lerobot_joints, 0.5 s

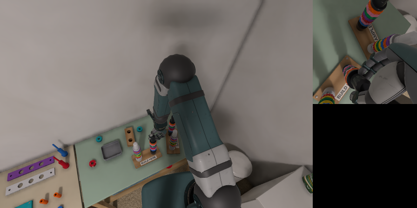R joints -14 50 120 9 89, 435 131 233, -16 58 -80, 22 -77 -60, 33, tips 15 22 124, 23 70 125, 6 72 125. Torso joints 877. Base. Camera 15 165 1083, 62 -8 -78, -12 -99 0
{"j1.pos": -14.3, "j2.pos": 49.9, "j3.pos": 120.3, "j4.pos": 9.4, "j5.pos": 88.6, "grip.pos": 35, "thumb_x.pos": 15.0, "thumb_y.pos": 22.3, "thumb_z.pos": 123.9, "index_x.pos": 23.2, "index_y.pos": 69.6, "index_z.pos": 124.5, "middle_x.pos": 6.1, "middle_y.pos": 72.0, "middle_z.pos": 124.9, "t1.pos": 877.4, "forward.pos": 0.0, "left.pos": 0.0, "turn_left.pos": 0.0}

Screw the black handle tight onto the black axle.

{"j1.pos": -19.6, "j2.pos": 49.0, "j3.pos": 124.5, "j4.pos": 6.5, "j5.pos": 157.7, "grip.pos": 19, "thumb_x.pos": 15.8, "thumb_y.pos": 31.4, "thumb_z.pos": 122.5, "index_x.pos": 23.4, "index_y.pos": 68.2, "index_z.pos": 124.7, "middle_x.pos": 6.1, "middle_y.pos": 67.1, "middle_z.pos": 122.9, "t1.pos": 877.4, "forward.pos": 0.1, "left.pos": 0.0, "turn_left.pos": 0.0}
